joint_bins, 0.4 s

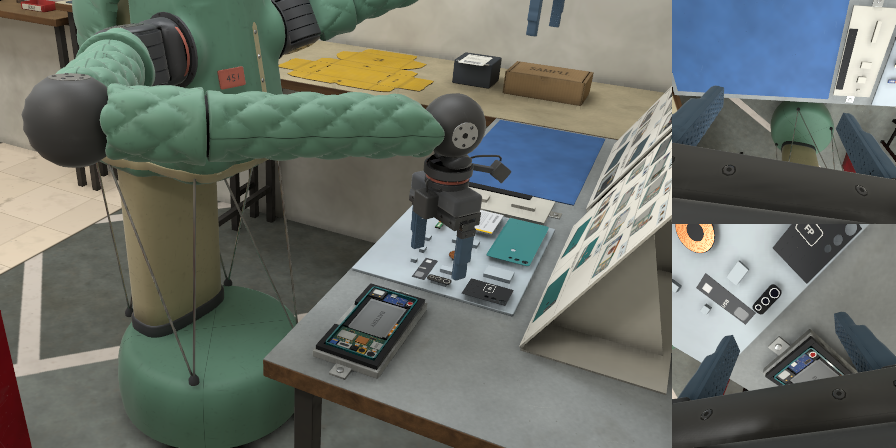R joints 101 49 -99 100 -84 87 -16, 801 -263 72, 0 0 -100, 92 -40 0, 93. L joints 119 56 -95 107 -69 104 -128, 694 316 317, 0 0 -100, 0 -100 0, 110. Torso joints 490. Camera 1212 -1102 600, -52 72 -46, 80 60 3

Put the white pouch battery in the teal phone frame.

127 104 131 134 130 127 233 216 128 128 128 128 128 128 128 255 128
